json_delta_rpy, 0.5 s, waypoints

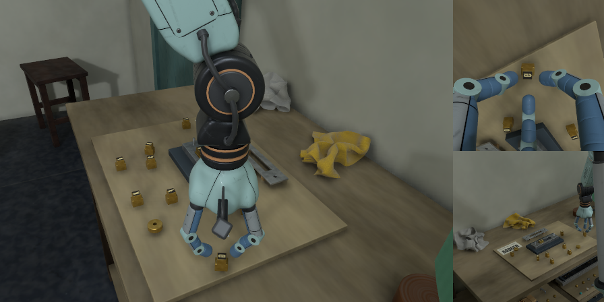R 420 -79 63, 2 -1 -100, -66 75 -2, 30, tips 0 -23 146, 20 12 146, -20 12 146. Base. Camera 298 -417 449, 29 79 -53, 95 -31 5

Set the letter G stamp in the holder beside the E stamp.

{"arm": {"position": {"x": -1.6, "y": -4.7, "z": -21.6}, "rotation": {"roll": -0.2, "pitch": 0.5, "yaw": -0.5}, "grip": 0.22, "thumb": {"thumb_x": 0.0, "thumb_y": 0.0, "thumb_z": -0.5}, "index": {"index_x": 0.5, "index_y": 0.1, "index_z": -0.2}, "middle": {"middle_x": 0.2, "middle_y": -0.2, "middle_z": -0.1}}, "base": {"forward": -0.1, "left": -0.2, "turn_left": 0.0}}
